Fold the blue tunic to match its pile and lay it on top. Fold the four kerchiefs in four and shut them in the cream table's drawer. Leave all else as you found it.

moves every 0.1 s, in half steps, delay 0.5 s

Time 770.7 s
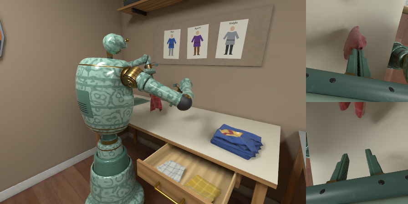C517 R536596532460585536566500575037e539563444 L496559575526594477434500425002e418528611

R492498511495500495500 L466546528498500498500
R491498509495500495500 L466548529498500498500
R491498509495500493500 L466548529498500498500
R493500509495500493500 L466548529498500498500
R490500511495500493500 L466546529498500498500
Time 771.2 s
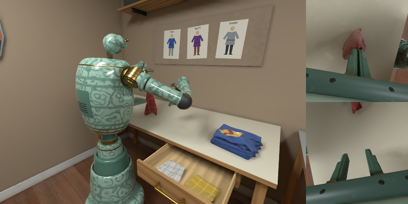C517 R534596535466589530566500575037e541562449 L486574583528593476434501425002e404541617

R488500512495500493500 L466546529498500498500
R486502516493500493500 L466546529
R483502518493500493500 L466546529
R483502518493500493500 L465546531498500498500
R481504518493500493500 L466546529
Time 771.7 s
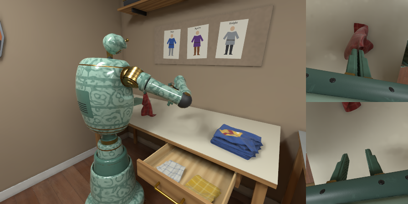C517 R532596538471592526566500575037e542562454 L477588592530592474434501425002e390551618

R481504518493500491500 L466544529
R483502518493500491500e497506534 L463544531
R483502518495500493500 L463544531
R481504520495500493500 L465546531498500498500
R481504520493500491500 L466544529
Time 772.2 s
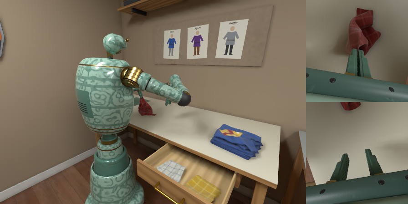C517 R527597543478596519566500575037e542562462 L468601600532591472434500425002e378557616

R479504521493500491500 L463544531
R476506525491500491500 L461542533
R474510527491500491500 L461540533
R477510523493500491500 L468530526
R484508516495498493500 L477520519
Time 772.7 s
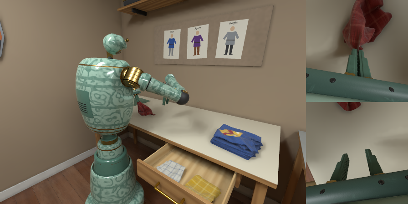C517 R522598548485598513566500575037e542562472 L458613609533590471434500425002e368561614

R491504507 L486510510
R498500502500500498500
R500498500
hold
R496500499
